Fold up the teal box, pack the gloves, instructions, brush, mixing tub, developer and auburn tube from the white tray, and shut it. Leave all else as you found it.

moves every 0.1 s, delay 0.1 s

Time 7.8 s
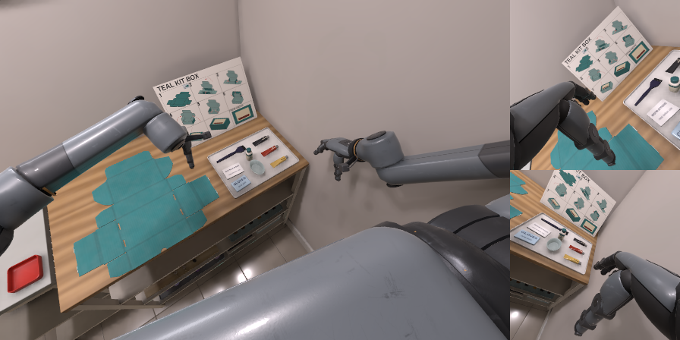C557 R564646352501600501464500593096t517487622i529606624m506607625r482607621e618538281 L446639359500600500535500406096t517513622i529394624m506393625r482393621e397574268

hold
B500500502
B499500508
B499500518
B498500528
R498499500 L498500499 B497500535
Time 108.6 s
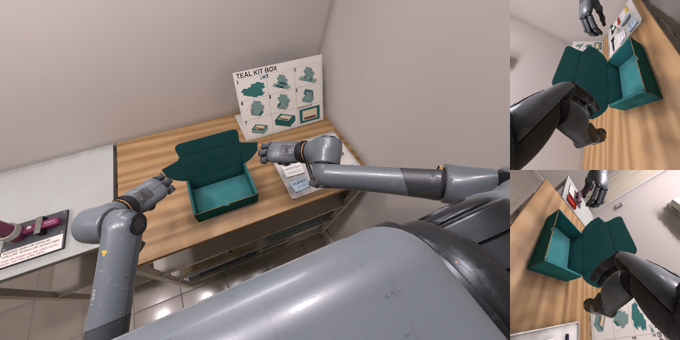C557 R519647357490590543403482516035t516521624i526573625m506573624r485573621e613575285 L427647322476589538437515424035t516479623i526427625m506427624r485427621e437620201

R511489512490513504500 L483488503495486490500e497502511
R511489513490513504500t501499500i500501500m500501500r500501500 L483488503496487490500i500499500m500499500r500499500e495501511
R511489513490514504500 L484489502496487490500e495501511
R511489513490514503500t500499500i500501500m500501500r500501500 L484489502496486490500t501501500m500499500e493500511
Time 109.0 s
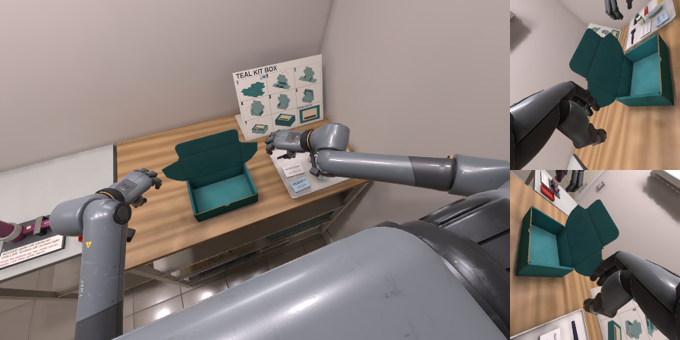C557 R524642362492595530410480539037t517520624i526574625m506574624r485574621e614571286 L420642322483595527457517412037t516480623i526426625m506426624r485426621e436621206

R511490512490514503500t500499500 L483489502496486490500e494500512
R511489512490513504500 L483489502496487490500t500501500i500499500m500499500r500499500e492499511
R510491510491511503500 L486490502496489491500e493500511
R508492509493510502500t500499500i500501500r500501500 L487492502497490493500t500501500e496500510
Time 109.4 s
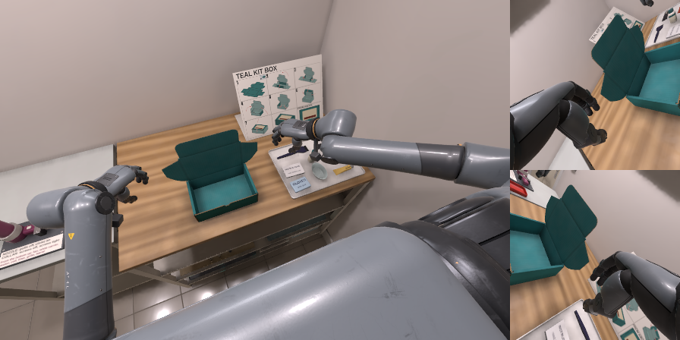C557 R528638366491598517421482559038t517519624i526574625m506575624r485575621e614567287 L413638323494598518478516404039t517481623i526426625m506425624r485425621e433621211

R507494507494509502500 L489493501498492494500e496500508
R506495506495507502500 L492494501498494495500e493499505
L496497500499496497500e494499502
R501499501 L499499500e498499500
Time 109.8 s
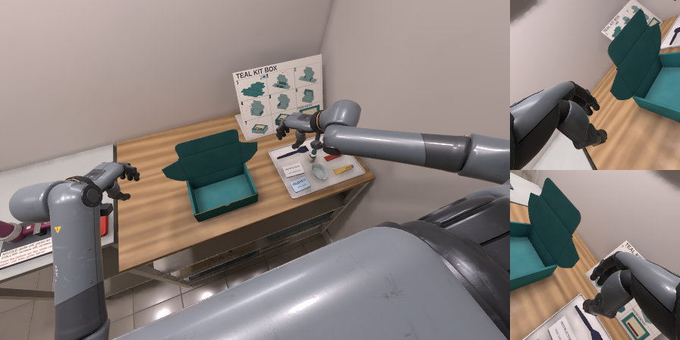C557 R531636369490599510429486569039t517519624i526575625m506575624r485575621e615564288 L409635323501599514491514401040t517481623i526425625m506425624r485425621e431621214

R500499500500500500500
L500500500
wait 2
L500500499
R501500499
hold
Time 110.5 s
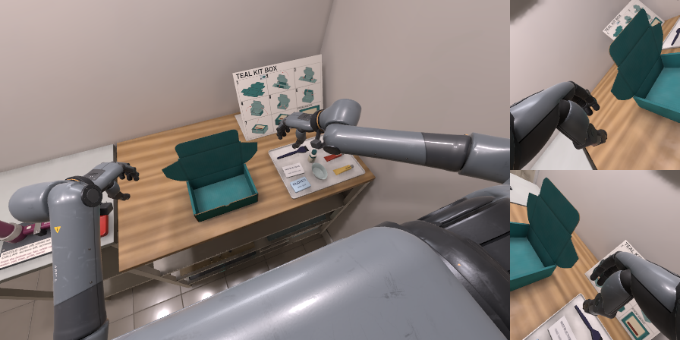C557 R531635369490599510429486569039t517519624i526575625m506575624r485575621e615564289 L409635323501599514491514401040t517481623i526425625m506425624r485425621e431621214

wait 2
Rt500499500i500501500m500501500
Rt500492501i501509502m500506501r500494498
Rt500481501i502518502m500516502r501481487
Rt500474499i503526499m500525501r502466465
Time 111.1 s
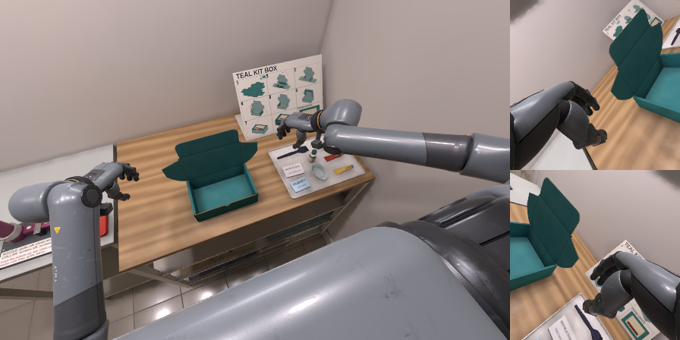C557 R532635369490599510429486569044t517517624i526578626m506576625r485574621e615564288 L409635323501599514491514401040t517481623i526425625m506425624r485425621e431621214

Rt500477497m500525499r502472456
Rt500486497i501512497m500517498r501486465
hold
Rr500499493
